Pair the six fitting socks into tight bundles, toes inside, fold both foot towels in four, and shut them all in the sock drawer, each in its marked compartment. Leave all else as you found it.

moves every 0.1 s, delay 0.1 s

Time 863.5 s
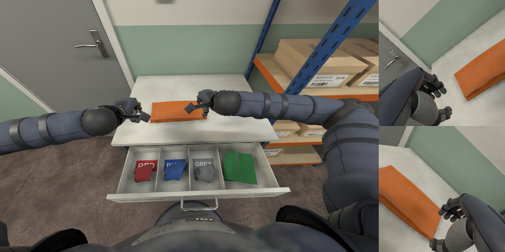C552 R515601354494597524474475593063t515508625i521587626m504585626r487586622l472590609e605564308 L447600341498595531506531405027t515474624i521433625m504432625r488432622l472431609e374556272 E495552

R494500506499490500500
R494500507498490500500i500502500r500504499l500503499
R494500508498489499500
R493500507498489499500
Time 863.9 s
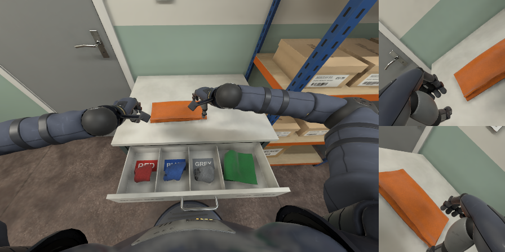C552 R512601357492598521459478588080t515499625i521594625m504594626r487595622l472595607e606562308 L447600341498595531506531405027t515474624i521433625m504432625r488432622l472431609e374556272 E495552

R493500507498489499500
R492500507499488500500e500493501
R492500508498488500500
R492501508498488499500
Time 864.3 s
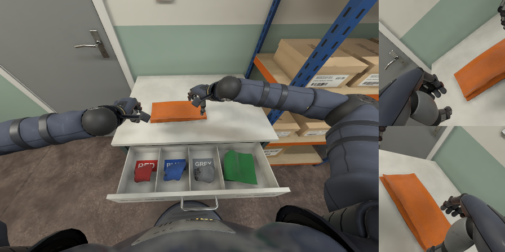C552 R508602360490598516443481580080t515499625i521594625m504594626r488595622l472596607e605560309 L447600341498595531506531405027t515474624i521433625m504432625r488432622l472431609e374557272 E495552

R492501508498488499500
R492501507498487499500
R491500507498487499500
R491500508499488498500
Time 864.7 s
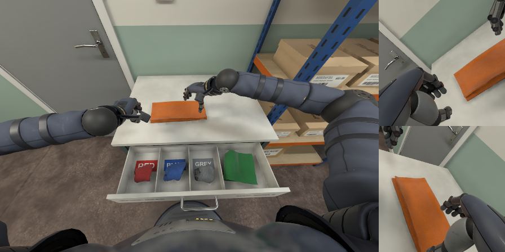C552 R505602363489599511429485568080t515499625i521594625m504594626r488595622l472596607e602558311 L447600341498595531506531405027t515474624i521433625m504432625r488432622l472431609e374557272 E495552

R491501508499487498500
R491502507499487499500
R491502507499487499500
R491502507500487498500
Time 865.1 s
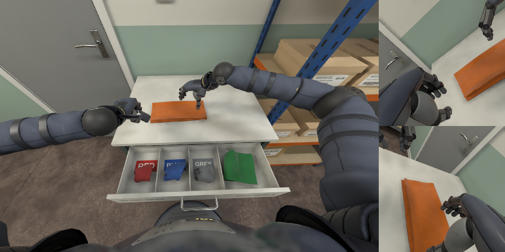C552 R501603366490599507416488553080t515499625i521594625m504594626r488595622l472596607e597558314 L447600341498595531506531405027t515474624i521433625m504432625r488432622l472431609e374557272 E495552

R490503507500487498500
R490504507499487498500
R491504507499487498500
R491504506499488499500
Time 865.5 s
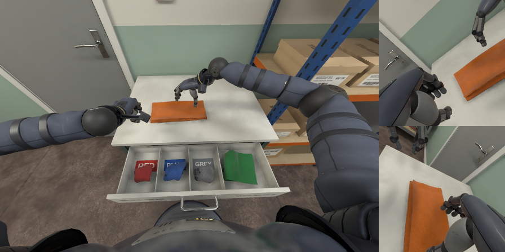C552 R496604369492600504407491535080t515499625i521594625m504594626r488595622l472596607e590560317 L447600341498595531506531405027t515474624i521433625m504432625r488432622l472431609e374557272 E495552

R491504505499488499500
R492505506500488498500
R492505506500489498500
R492505505500489498500
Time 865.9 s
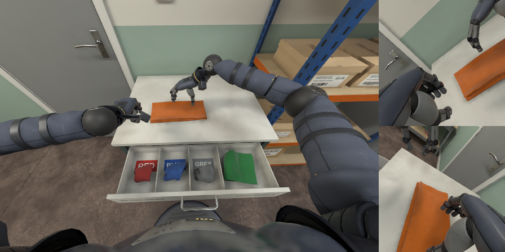C552 R493606371494600502402493518080t515499625i521594625m504594626r488595622l472596607e582563320 L447600341498595531506531405027t515474624i521433625m504432625r488432622l472431609e374557272 E495552

R492506504499489498500
R493508504499490499500
R493509504500490499500e481502504
R494512504501490498500e482500503
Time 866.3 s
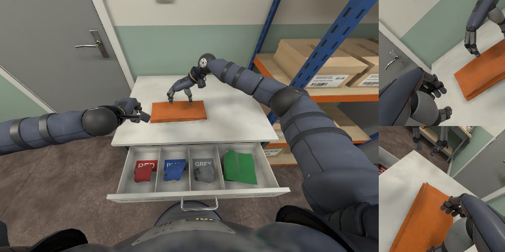C552 R489610373496600500400496502080t515499625i521594625m504594626r488595622l472596607e573564322 L447600341498595531506531405027t515474624i521433625m504432625r488432622l472431609e374557272 E495552

R494513503500491498500e481504502
R495515503500492499500e481507502
R495514503500492499500
R497508501
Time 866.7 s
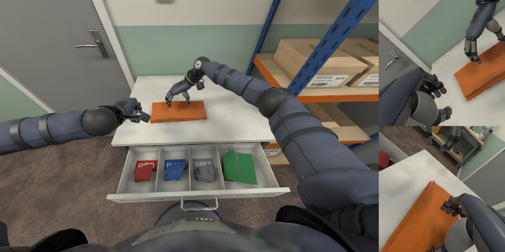C552 R487616375498600500401498489080t515499625i521594625m504594626r488595622l472596607e564567322 L447600341498595531506531405027t515474624i521433625m504432625r488432622l472431609e374557272 E495552

hold
hold
R501502500
R501505500
